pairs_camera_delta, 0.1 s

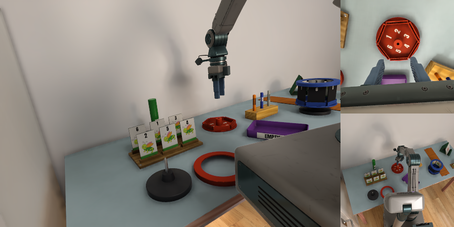R 210 -82 802, 13 96 27, 54 -29 79, 52. Camera 311, -12 -95 -27

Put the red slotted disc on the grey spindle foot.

position x=-1 y=+43 z=+19 rotation rx=+0.2 ry=-1.9 rz=-0.6
